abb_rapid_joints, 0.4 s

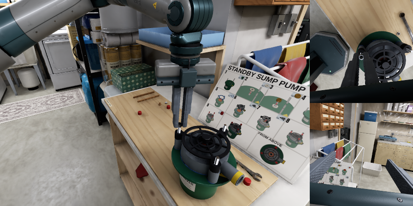R joints 46 75 8 142 -116 72 47, 520 -382 536, 98 19 -7, 18 -98 -3, 128. L joints 116 13 -107 101 -66 75 145, 538 -20 225, 0 0 -100, 90 -44 0, 12. Torso joints 661. Base. Camera 298 -293 491, 44 74 -50, 86 -52 -1
T_ROB_R: MoveAbsJ [45.8,74.6,8.3,141.7,-116.0,72.3,47.2], vmax, fine, tool0;
T_ROB_R: g_MoveTo 128.0;
T_ROB_L: MoveAbsJ [116.4,12.7,-107.1,101.1,-66.3,75.5,145.4], vmax, fine, tool0;
T_ROB_L: g_MoveTo 11.8;
Set_torso [661.0];
Set_base [0.0,0.0,0.0];

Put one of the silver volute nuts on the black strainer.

T_ROB_R: MoveAbsJ [45.9,74.6,8.2,141.7,-116.0,72.3,47.3], vmax, fine, tool0;
T_ROB_L: MoveAbsJ [115.6,12.6,-107.6,101.5,-67.2,74.7,145.8], vmax, fine, tool0;
T_ROB_L: g_MoveTo 0.0;
Set_base [0.0,-0.1,0.0];
